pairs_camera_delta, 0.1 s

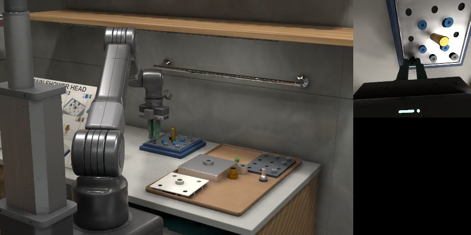R -86 71 2040, -1 96 27, 85 15 -51, 16. Base. Camera 677, 1 -96 -27

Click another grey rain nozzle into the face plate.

position x=+2 y=+0 z=-1 rotation rx=+0.0 ry=+0.0 rz=+0.1 grip=-16 | base forward=+0 left=+0 turn_left=+0.0
